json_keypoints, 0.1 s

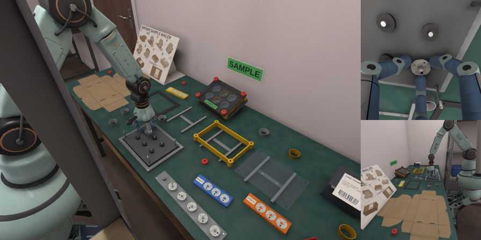R 366 100 34, 1 0 -100, 7 100 0, 32, tips 0 -25 145, 20 12 145, -20 12 145. Base. Camera 204 -607 694, 32 69 -65, 89 -46 -4
{"arm": {"points": [364.6, 99.3, 153.6, 363.7, 73.6, 33.5, 367.5, 125.4, 33.6], "thumb": [0.0, -25.2, 145.3], "index": [20.3, 11.7, 145.2], "middle": [-20.0, 11.7, 144.6]}, "base": [0.0, 0.0, 0.000]}

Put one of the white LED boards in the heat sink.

{"arm": {"points": [363.7, 95.8, 176.6, 363.0, 73.1, 56.5, 366.4, 119.0, 56.6], "thumb": [0.0, -23.2, 145.3], "index": [18.3, 10.7, 144.2], "middle": [-18.0, 10.7, 144.6]}}
